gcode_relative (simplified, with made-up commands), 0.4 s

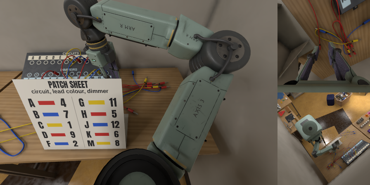R 607 100 1009, 5 -13 -99, 85 -52 11, 28. Base. Head -2 47. Camera 236 -3 1311, 68 -2 -73, -3 -100 0

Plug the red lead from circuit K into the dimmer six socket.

G91 G1 X-27.4 Y-29.4 Z-65.7 A-13.8 B4.5 C-5.4 S27.9
